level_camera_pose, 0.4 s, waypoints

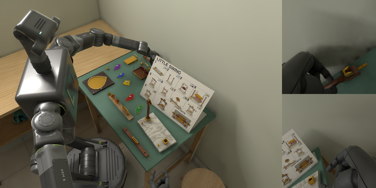R 83 962 321, -1 31 95, 100 -2 2, 15, tips 15 26 124, 15 68 125, 7 44 74, -10 40 66, -22 39 60. L 100 1066 1166, 0 100 0, -79 0 -61, 2, tips 15 -33 124, 16 -56 125, 6 -44 63, -10 -41 57, -22 -41 51. Base. Camera 1110, 0 77 63, 100 0 0
R521740330499531595600498502015t500500500i500500500m500500500r500500500l500500500 L525766541500600500421500439002t500500500i500500500m500500500r500500500l500500500 B500500500

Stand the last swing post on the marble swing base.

R521740330499531595600498502016 L524763542500600500421500439000t502485495i503514495m500500499r499498499
